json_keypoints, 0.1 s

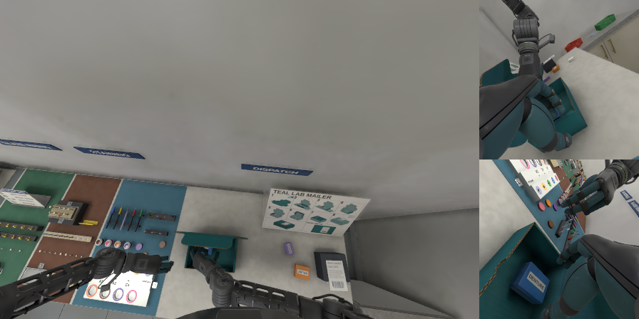R 138 147 113, 45 -7 -89, 18 98 1, 78, tips 15 0 125, 23 93 126, 6 93 126, -10 41 66. L 93 326 132, -3 -25 -97, 9 96 -26, 34, tips 15 -22 125, 24 -71 125, 6 -71 125, -10 -40 66. Base. Head 0 66. Camera 219 0 966, 41 0 -91, 0 -100 0
{"right": {"points": [84.4, 155.4, 219.7, 129.3, 98.6, 112.2, 147.0, 195.0, 113.4], "thumb": [14.9, 0.4, 124.7], "index": [23.5, 93.4, 125.6], "middle": [6.1, 93.4, 125.6], "ring": [-10.0, 40.6, 65.5]}, "left": {"points": [96.7, 356.3, 247.6, 95.6, 351.7, 124.7, 90.6, 299.8, 138.5], "thumb": [15.4, -22.4, 124.5], "index": [24.0, -71.2, 125.1], "middle": [6.2, -71.3, 125.2], "ring": [-9.8, -40.3, 66.0]}, "base": [0.0, 0.0, 0.000], "head": [0.000, 1.151]}

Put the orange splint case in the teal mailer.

{"right": {"points": [77.8, 127.2, 223.1, 111.1, 63.4, 114.7, 145.9, 157.6, 116.5], "thumb": [15.0, -1.1, 124.6], "index": [23.4, 94.4, 125.5], "middle": [6.1, 94.5, 125.5], "ring": [-10.0, 40.6, 65.6]}, "left": {"points": [96.8, 355.8, 247.7, 95.8, 351.4, 124.7, 90.8, 299.2, 138.6], "thumb": [15.3, -22.5, 124.5], "index": [24.1, -71.1, 125.1], "ring": [-9.8, -40.4, 65.4]}, "base": [0.0, 0.1, 0.000]}
